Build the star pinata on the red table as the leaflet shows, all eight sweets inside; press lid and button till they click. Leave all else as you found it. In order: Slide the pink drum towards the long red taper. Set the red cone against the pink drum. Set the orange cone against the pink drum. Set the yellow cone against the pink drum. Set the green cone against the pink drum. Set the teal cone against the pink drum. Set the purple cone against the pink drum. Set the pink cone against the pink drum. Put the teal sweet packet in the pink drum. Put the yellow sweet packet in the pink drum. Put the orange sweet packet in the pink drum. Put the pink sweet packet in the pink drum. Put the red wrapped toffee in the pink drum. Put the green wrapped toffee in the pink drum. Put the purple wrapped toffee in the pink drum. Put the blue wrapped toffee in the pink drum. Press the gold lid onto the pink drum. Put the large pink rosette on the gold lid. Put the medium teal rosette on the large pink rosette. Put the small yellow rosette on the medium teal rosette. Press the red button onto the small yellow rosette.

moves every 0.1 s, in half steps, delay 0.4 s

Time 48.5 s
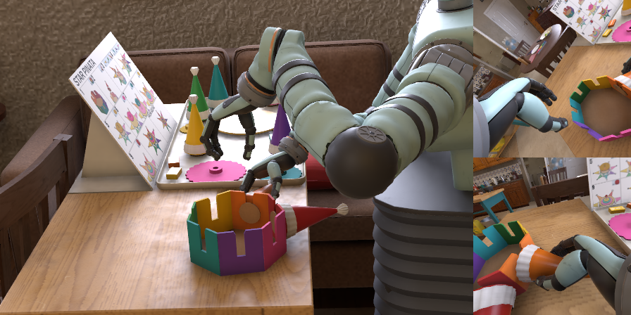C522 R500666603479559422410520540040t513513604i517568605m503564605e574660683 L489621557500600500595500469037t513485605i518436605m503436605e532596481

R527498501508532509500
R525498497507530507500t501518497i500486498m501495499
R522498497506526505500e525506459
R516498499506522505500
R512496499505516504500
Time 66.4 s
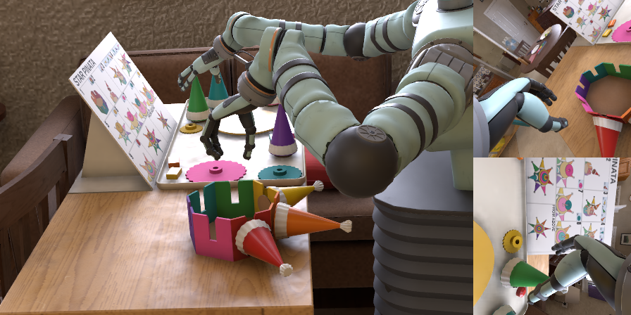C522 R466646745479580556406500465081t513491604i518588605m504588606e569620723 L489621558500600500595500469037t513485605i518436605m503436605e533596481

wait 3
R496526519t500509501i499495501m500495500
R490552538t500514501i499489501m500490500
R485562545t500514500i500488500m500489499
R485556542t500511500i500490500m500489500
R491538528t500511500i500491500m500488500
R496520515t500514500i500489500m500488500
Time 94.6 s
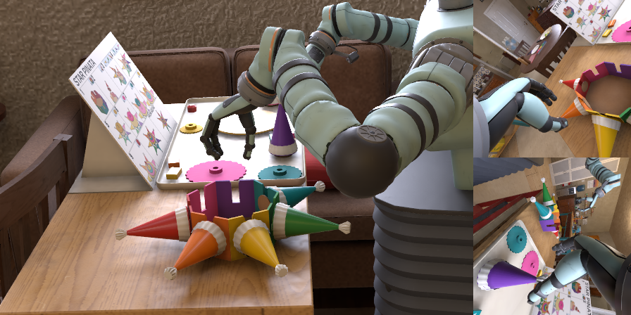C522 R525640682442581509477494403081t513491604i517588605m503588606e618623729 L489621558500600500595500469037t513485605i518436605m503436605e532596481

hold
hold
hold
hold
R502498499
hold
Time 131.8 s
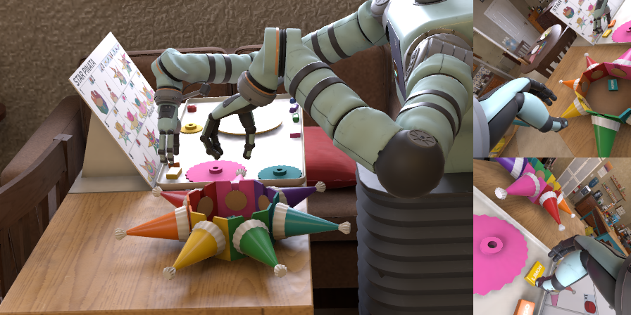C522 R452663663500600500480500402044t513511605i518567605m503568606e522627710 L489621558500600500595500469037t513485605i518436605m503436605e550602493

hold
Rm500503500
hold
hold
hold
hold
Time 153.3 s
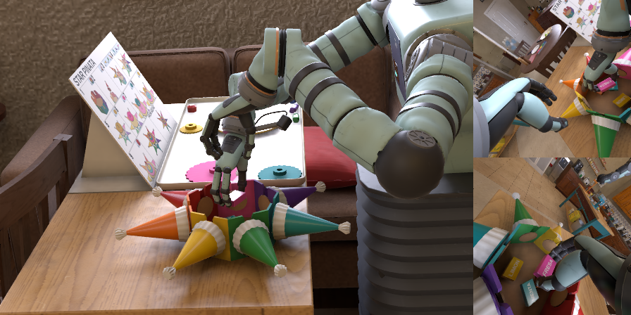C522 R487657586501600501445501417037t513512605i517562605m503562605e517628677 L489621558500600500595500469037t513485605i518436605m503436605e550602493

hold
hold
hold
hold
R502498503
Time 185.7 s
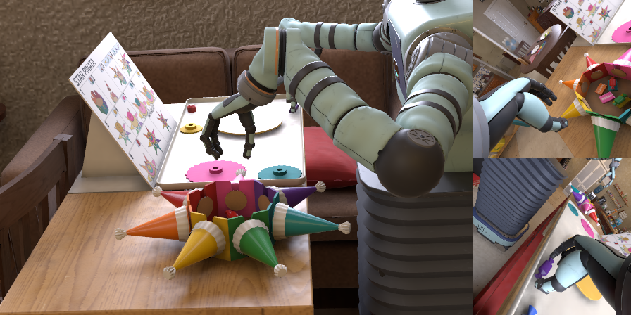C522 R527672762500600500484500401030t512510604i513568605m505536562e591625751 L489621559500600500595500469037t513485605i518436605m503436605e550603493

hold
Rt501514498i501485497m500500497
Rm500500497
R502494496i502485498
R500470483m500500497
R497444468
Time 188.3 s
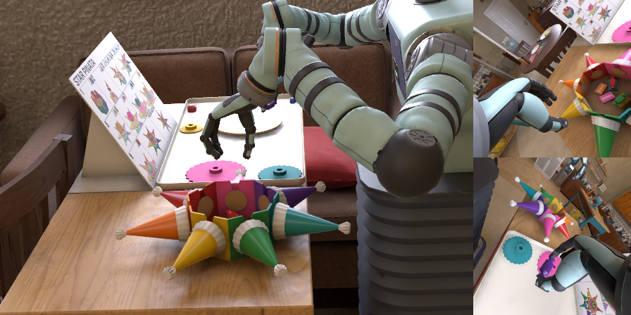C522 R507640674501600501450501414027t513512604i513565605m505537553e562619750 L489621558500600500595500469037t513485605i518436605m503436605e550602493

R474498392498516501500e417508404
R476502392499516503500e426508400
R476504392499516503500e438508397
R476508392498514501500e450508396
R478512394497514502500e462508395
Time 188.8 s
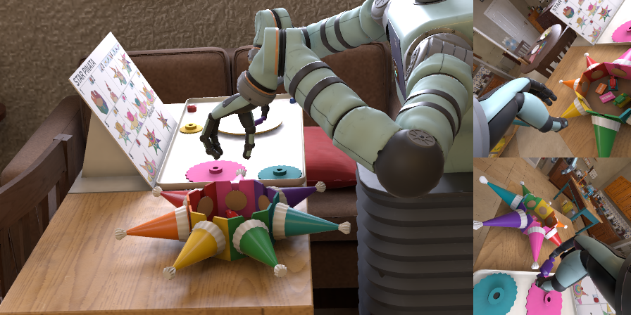C522 R500639644501600501436501423027t513512604i513565605m505537553e534621731 L489621558500600500595500469037t513485605i518436605m503436605e550602493

R479518396499512503500e473510397
R480524397499508503500
R483530398
R483542402
R486552410
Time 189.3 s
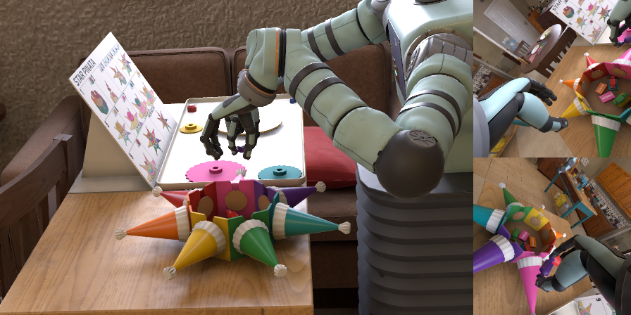C522 R492643612501600501426502433027t513512604i513565605m505537553e516623697 L489621558500600500595500469037t513485605i518436605m503436605e550602493

R492566428
R494576449
R496570473
R500554493
R504528502
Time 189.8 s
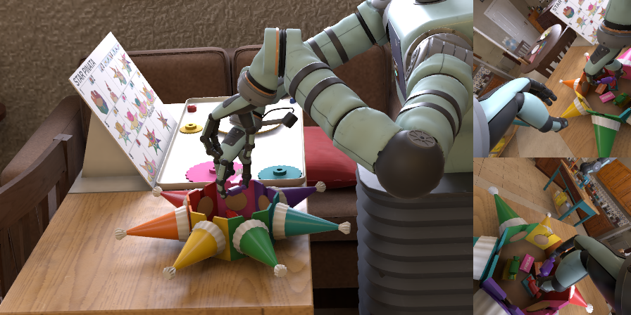C522 R487654588501600501425502434027t513512604i513565605m505537553e516626677 L489621558500600500595500469037t513485605i518436605m503436605e550602493

R502506503
Rt502514498
hold
R503498501
hold
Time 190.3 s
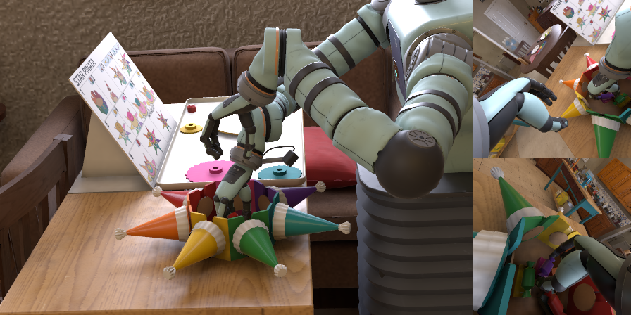C522 R486669583500600500425501434027t513512604i513565605m505537553e520632671 L489621558500600500595500469037t513485605i518436605m503436605e550602493

hold
hold
R502498503
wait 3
R503494501t500507499i500493499
Rt501500500i500499500
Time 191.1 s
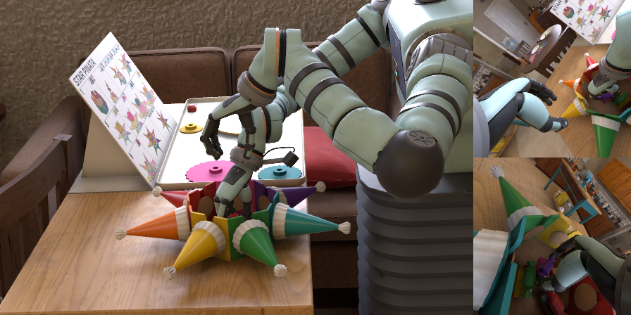C522 R486669583500600500425500434027t513512604i513565605m505537553e520632671 L489621558500600500595500469037t513485605i518436605m503436605e550602493

R502494503t500499500i500501500
R502496503t500499500i500502500
Rt500498500i500502500
R501492502t500498500i500503500
R501468502t500495500i500506500m500499503
R503440501t500496500i500505500m500500505
R503420501m500500505
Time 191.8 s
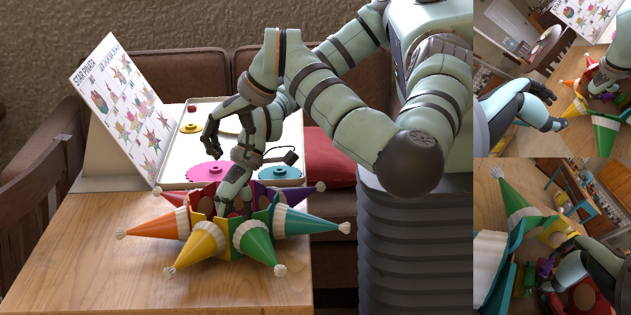C522 R486668583500600500425500434030t513510604i513567605m505537553e520632671 L489621558500600500595500469037t513485605i518436605m503436605e550602493

R502414503m500500505
R502426503m500500504
R501444502m500500503
R501468502m500500502
Rt499501500
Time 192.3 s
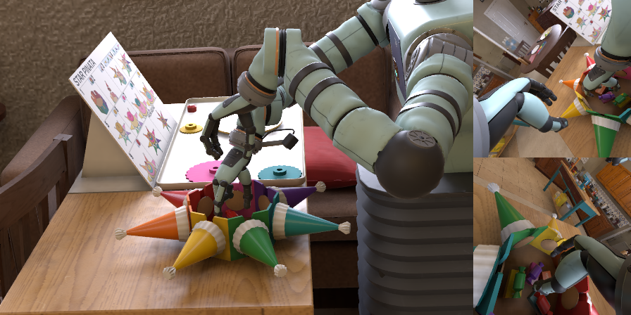C522 R486658583500600500425500434038t513505604i513573605m505537557e517628671 L489621558500600500595500469037t513485605i518436605m503436605e550602493

hold
hold
Rt500500501i500501500m500500501
Rt500496501i501505501m499500510
Rt500491500i503510500m499508527
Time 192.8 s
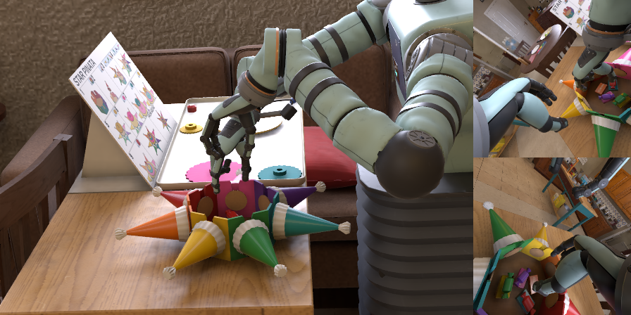C522 R486646583500600500425500434038t513505604i513573605m505537562e515622670 L489621558500600500595500469037t513485605i518436605m503436605e550602493

Rt500487499i504511499m498532539
Rt500488498i504510498m499550531
Rm499538516
Rm500523502
Rm500511500
Rm500507499
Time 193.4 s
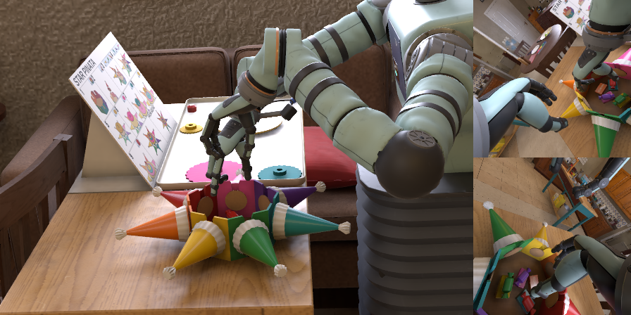C522 R486646583500600500425500434062t513494604i516584605m504554598e515622670 L489621558500600500595500469037t513485605i518436605m503436605e550602493

hold
R502496503t500506501i500496501m500499500
R501488526t500512501i500489501m500493500
R498476557t500516501i500485501m500488500e488488552
R499478586500504500500t500513500i500488500m500488500e489486578
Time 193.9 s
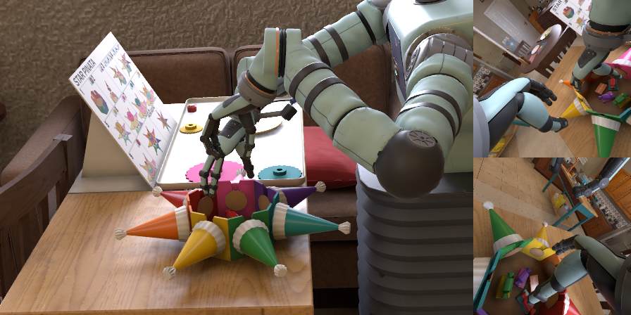C522 R486646583500600500425500434081t513489603i518589604m503589605e515622670 L489621558500600500595500469037t513485605i518436605m503436605e550602493

R501486604500510500500t500512500i500488500m500488500e498496592
R503494610500514500500t500514500i500488500m500488500e507506595
R503496610502516499500t500514500i500488500m500488500e514506595
R504498611501516497500t500505500m500488500e523504593
R507500612502516499500t500503500i500495500m500490500e530504593
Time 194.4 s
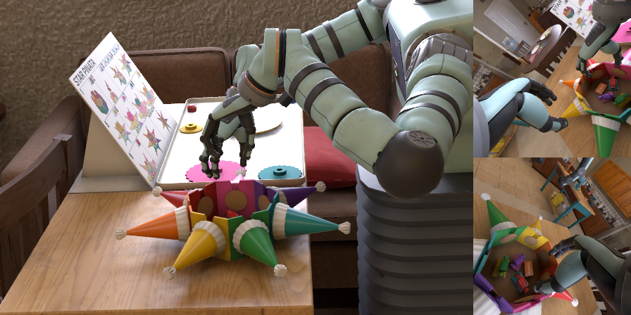C522 R486643597500600500423500436057t513506604i518573605m503577605e513620680 L489621558500600500595500469037t513485605i518436605m503436605e550602493

R510504612502518499500t500503500i500496500m500495500
R510504612502518499500m500497500
R511504611502518499500i500497500
R514504612502520499500t500501500i500499500
R516504611502520499500
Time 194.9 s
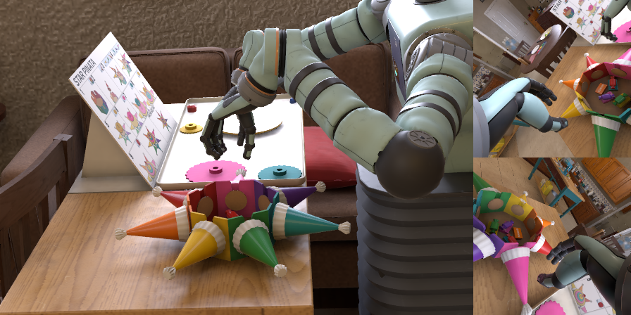C522 R487643627499600500415499448029t513518605i518559605m503559605e519622707 L489621558500600500595500469037t513485605i518436605m503436605e550603493

R516506611502520499500i500501500e575490580
R516506611502520499500e581486575
R519506611502520499500e588478571
R520506610500520500500
R522508609500520500500
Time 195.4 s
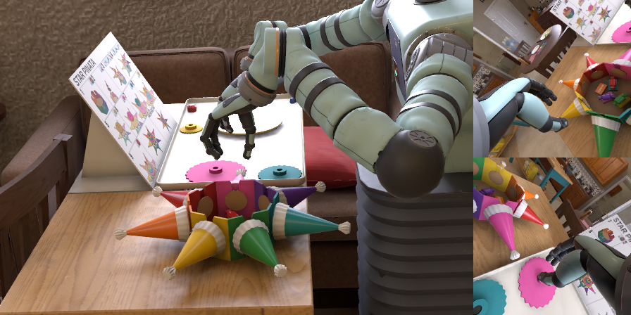C522 R490645657500600500407500464024t513521605i518556605m503558605e534620732 L489621558500600500595500469037t513485605i518436605m503436605e550603493

R524508608502520499500
R525508607502520499500
R525510607502522499500
R528510607500522500500e586430518
R530508606501520502500
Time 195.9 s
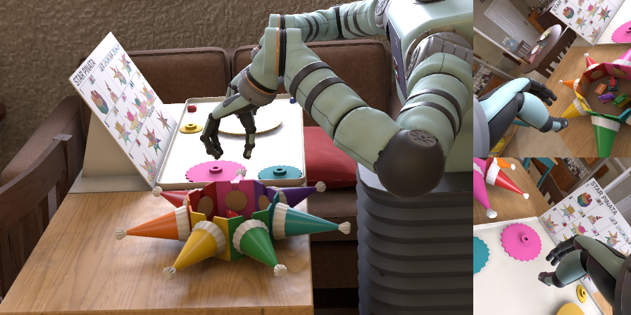C522 R495647687500600499402500482024t513521605i518557605m503558605e559613750 L489621558500600500595500469037t513485605i518436605m503436605e550603493

R531508605503518501500e568418499
R532512602502518499500e565464496
R533512601502518499500e573518496
R537512606502520499500e576542494
R540512606502520499500e569536491
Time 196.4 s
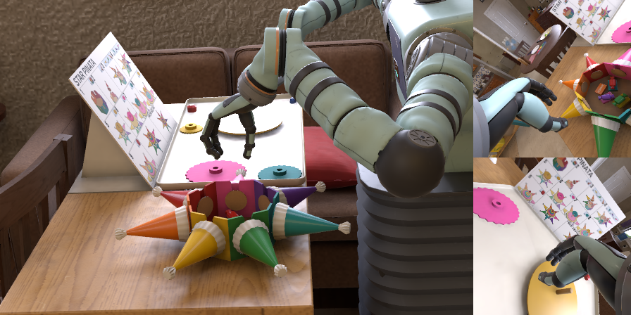C522 R502650716499600500400499501024t513521605i518557605m503558605e584593758 L489621558500600500595500469037t513485605i518436605m503436605e550603493

R543514604502518499500
R545516603502518499500
R545518600502518499500
R544520599502516499500
R544522596500512500500
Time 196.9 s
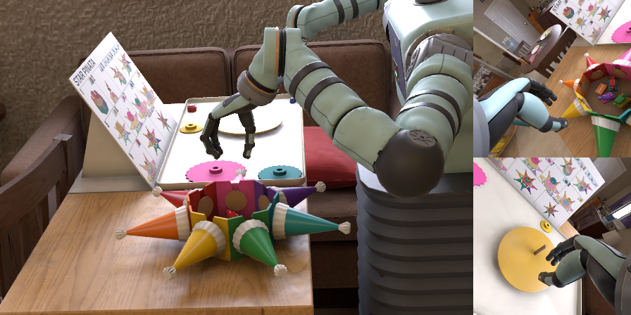C522 R511653744500600500402500517024t513521605i518557605m503558605e604594756 L489620558500600500595500469037t513485605i518436605m503436605e550603493

R545524590
R538528569
R526530541502502499500
R514520517
R505506504
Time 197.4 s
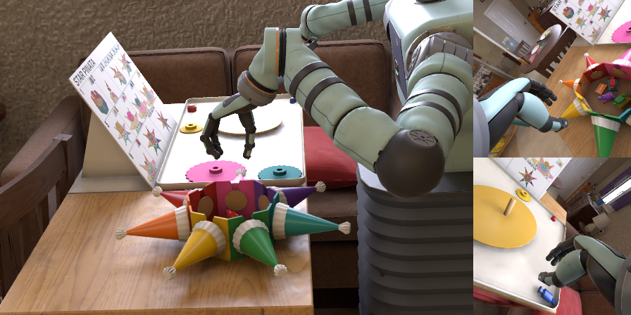C522 R523659772499600500405500530024t513521605i518557605m503558605e616600753 L489621558500600500595500469037t513485605i518436605m503436605e550603493

hold
hold
hold
hold
hold
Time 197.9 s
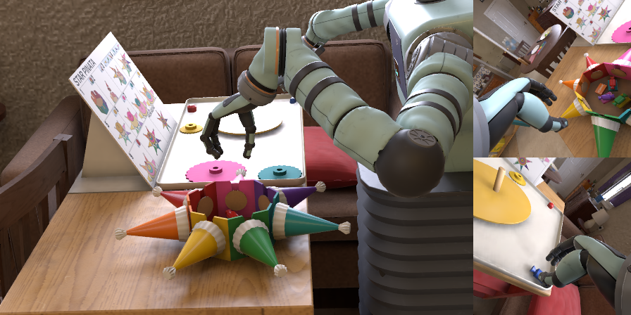C522 R527664780500600500405500531024t513521605i518557605m503558605e617603752 L489621558500600500595500469037t513485605i518436605m503436605e550603493

R501496497
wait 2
R501512497
R498528497
R499530498
R500524500
R499516498
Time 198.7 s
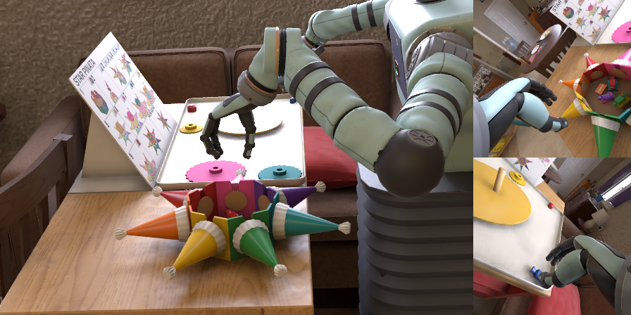C522 R527665780500600500405500531024t513521605i518557605m503558605e617603752 L489621558500600500595500469037t513485605i518436605m503436605e550603493

R502510499
R502504499
hold
hold
Rt500503500i500497500m500497500
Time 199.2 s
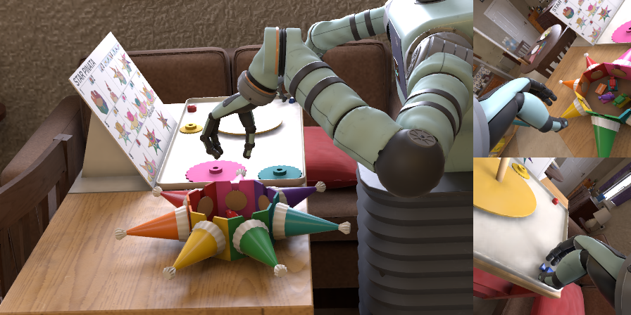C522 R526672780500600500405500531024t513521605i518557605m503558605e616607752 L489621559500600500595500469037t513485605i518436605m503436605e550603493

Rt500505500i500495500m500495500
Ri500495500m500495500
Rt500505500i500494500m500495500
Rt500505500i500494500m500495500
Rt500499500i500494500m500499500
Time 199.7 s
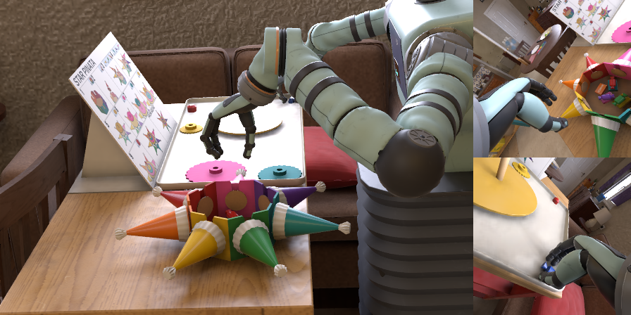C522 R526672780500600500405500531021t513523605i518556605m503556605e615608752 L489621558500600500595500469037t513485605i518436605m503436605e550603493

Rt500498500i500494500
Rt500505499i500498499m500498499
Rt501511497i499497498m500496499
Rt501514496i499496497m500495498
Rt501510497i500496498m500497498
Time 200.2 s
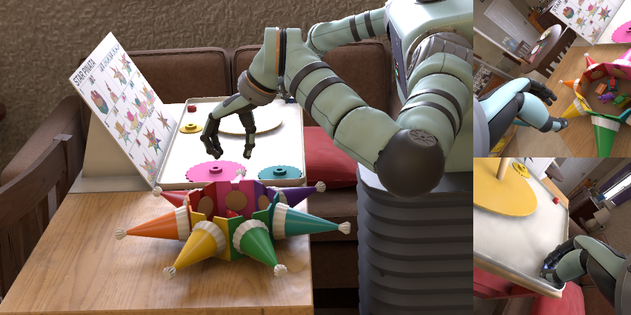C522 R526672780500600500405500531012t513526605i518548606m503551606e615608752 L489621558500600500595500469037t513485605i518436605m503436605e550603493

Rt500508498m500496499
hold
hold
R496472488
R486450473
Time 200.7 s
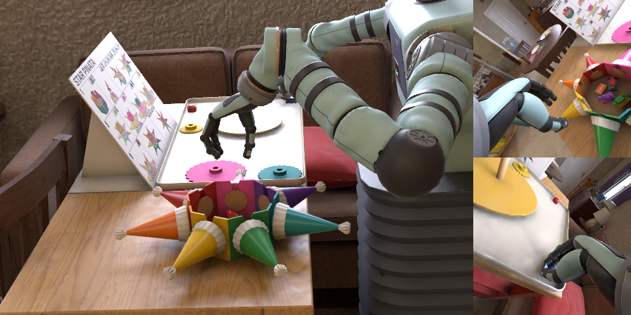C522 R526672780500600500405500531009t513528604i518548605m503551605e615608752 L489621558500600500595500469037t513485605i518436605m503436605e550603493

R473452443499498498500
R462464417t501510497i499495498m501496498
R458472405500494500500t501511496i499494498m501495497
R459478402498492501500t501512496
R462480402498490501500
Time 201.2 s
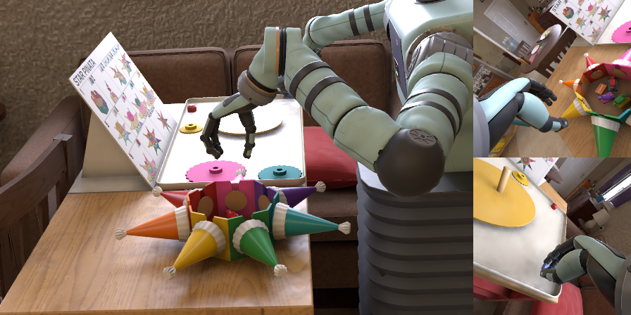C522 R524666775500600500405500531009t513528605i518548605m503551606e616605752 L489621559500600500595500469037t513485605i518436605m503436605e550603493

R465478400498488501500t500511497
R468478401498488501500
R468480401500488500500e441492509
R469480400500488500500e435494508
R471480398498488501500e430500505
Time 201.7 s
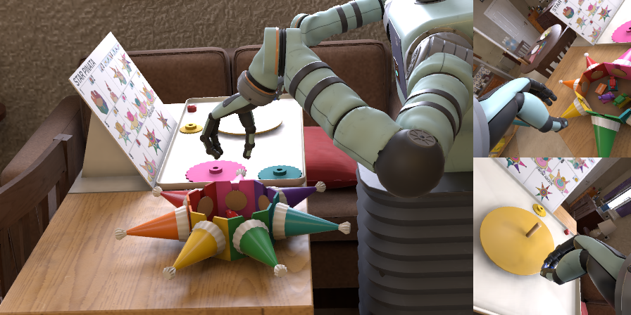C522 R511659747500600500403500523008t513528604i518547605m504551605e605600756 L489621558500600500595500469037t513485605i518436605m503436605e550603493

R473480397497488499500e428520501
R474478396497486499500e426544495
R476480395498486501500
R477482397498486501500
R477480397498486501500
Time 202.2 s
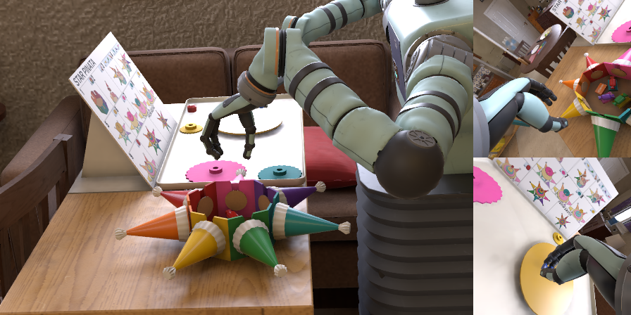C522 R503655722500600501401500514008t513528605i518547605m504551605e591599758 L489621558500600500595500469037t513485605i518436605m503436605e550603493

R479482396499486498500
R479482396499486498500
R482480396498486501500
R483480395498486501500
R484482397498486501500e411528428
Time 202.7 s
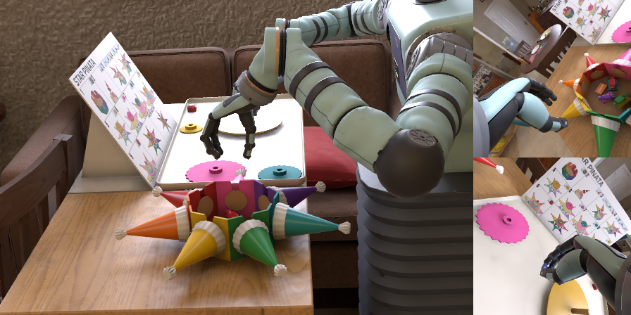C522 R496651694500600500400500501008t513528605i518547605m504551605e568613753 L489621558500600500595500469037t513485605i518436605m503436605e550603493

R484482397498486501500e418522423
R486482395498488501500e423512420
R489484396500488500500e429506415
R489484396500486500500
R489486396498486501500
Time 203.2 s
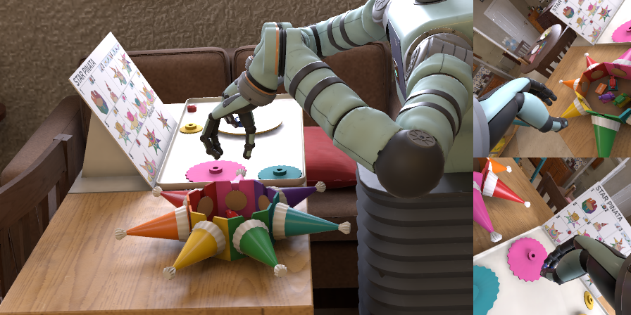C522 R491647665500600500401500488008t513528605i518547605m504551605e541622737 L489621558500600500595500469037t513485605i518436605m503436605e550603493

R490488398498488501500
R490488398498488501500
R492490396497488499500
R492496396497488499500
R493500398497488502500e486506410
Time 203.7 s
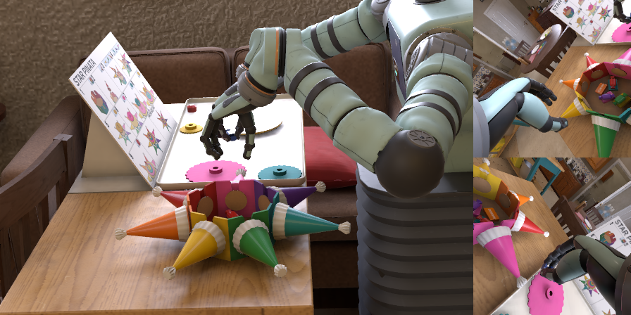C522 R486643636500600501403501477008t513528605i518547605m504551605e522622714 L489621558500600500595500469037t513485605i518436605m503436605e550602493

R494508400497488502500
R492518401498488501500
R491538409498488501500
R492558425496490501500
R496576452496492501500
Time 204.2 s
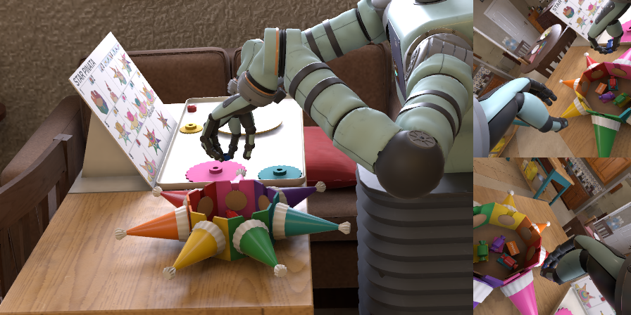C522 R483643607501600501406501466008t513528605i518547605m504551605e513621688 L489621558500600500595500469037t513485605i518436605m503436605e550602493

R497586478497492502500
R498576494
R499554503
R501528504
R502508503
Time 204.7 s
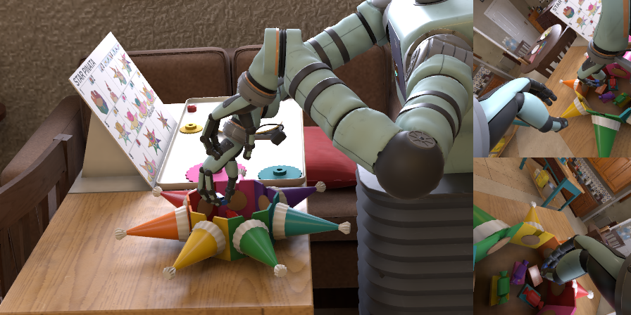C522 R481661586501600501410501456008t513528605i518547605m504551605e517626669 L489621558500600500595500469037t513485605i518436605m503436605e550602493

hold
hold
hold
hold
R502496503
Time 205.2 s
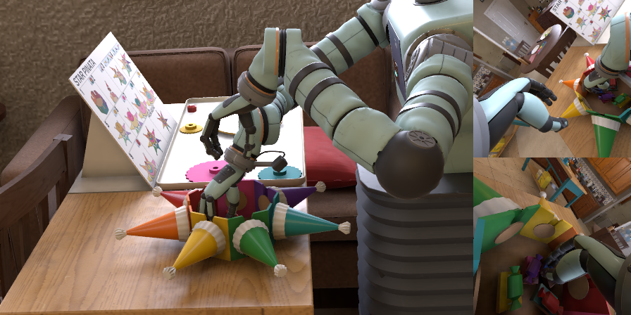C522 R481669586500600500410500456008t513528605i518547605m504551605e519630669 L489621558500600500595500469037t513485605i518436605m503436605e550602493

R501496504
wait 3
R504496502t500506498i500497499m500497499
R504494502t500499500i500499500m500499500
Ri500501500m500501500
Rt500499500i500502500m500502500
Rt500499500i500503500m500503500
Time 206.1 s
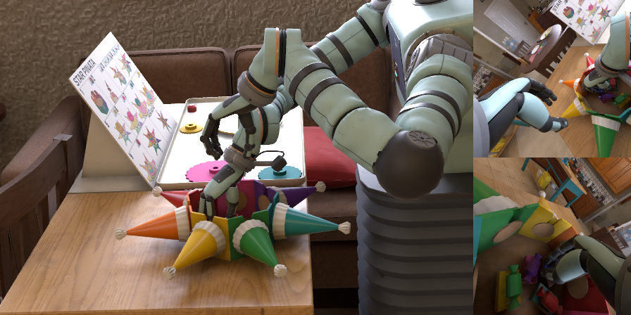C522 R481669586500600500410500456008t513528605i518547605m504551605e518630670 L489621558500600500595500469037t513485605i518436605m503436605e550602493

R504492502t500498500i500503500m500503500
R504462502t500492500i500510500m500508500
R502430506t500492500i500510500e484470501
R503416529i500508500e479466522
R507418556i500504500
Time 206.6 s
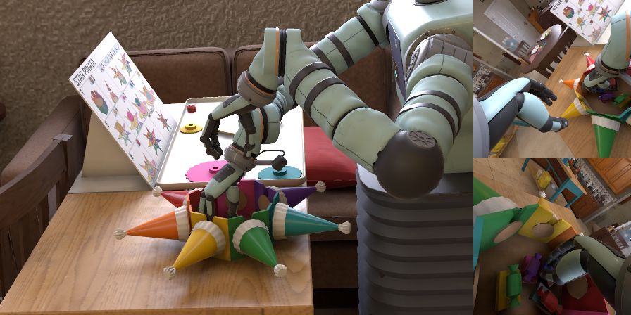C522 R481669586500600500410500456013t513526605i518549605m504553605e518630670 L489621558500600500595500469037t513485605i518436605m503436605e550602493

R510438581
R511458600500498500500
R509472608502496499500
R507482612502496499500
R505490613502496499500
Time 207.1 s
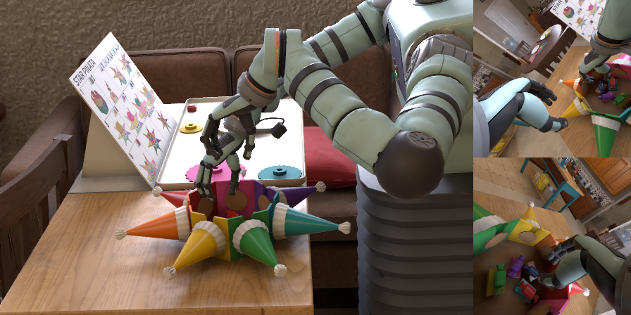C522 R482650594500600500410500456030t513518605i518561605m504561606e514623680 L489621558500600500595500469037t513485605i518436605m503436605e550602493

R507494612501494497500
R507496612501494497500
R505498613502496499500
R505498613502494499500
R505500613502494499500e566494588
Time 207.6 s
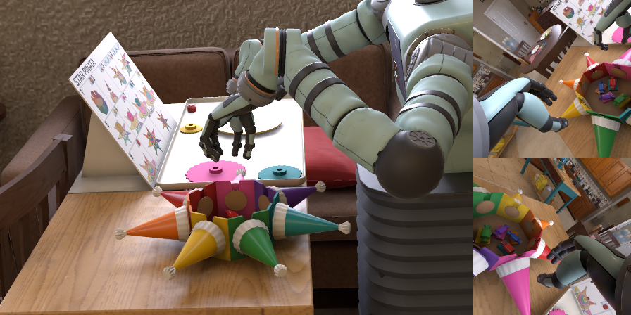C522 R484645624499600499412499452031t513518605i518561605m504561606e520624708 L489621558500600500595500469037t513485605i518436605m503436605e550603493

R505502613502494499500e573494581
R505502613502494499500
R505504613502494499500
R507504612502494499500
R507502609500494500500e578478553
